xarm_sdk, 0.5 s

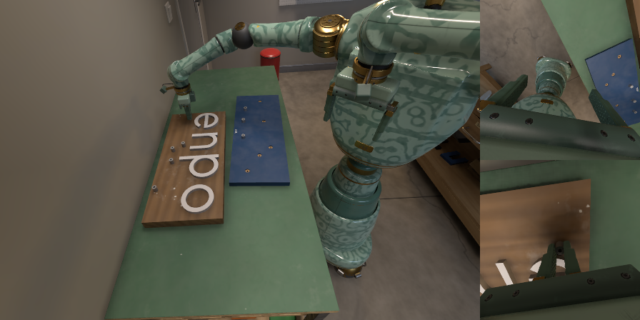R 355 -702 63, 2 1 -100, -65 -76 -2, 14. L 348 -17 333, 0 0 -100, 0 -100 0, 110. Base. Camera 842 97 698, -48 -49 -73, -66 75 -6
right.set_servo_cartesian([355.3, -701.7, 62.6, -179.0, -0.5, -40.6])
right.set_gripper_position(111)
left.set_servo_cartesian([348.3, -16.6, 333.3, -180.0, 0.1, 0.0])
left.set_gripper_position(850)
base.move(0.0, 0.0, 0.0)

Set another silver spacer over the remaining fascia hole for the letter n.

right.set_servo_cartesian([314.4, -685.0, 101.6, -179.0, -0.5, -40.6])
right.set_gripper_position(0)
left.set_servo_cartesian([348.0, -16.5, 333.3, -180.0, 0.0, 0.0])
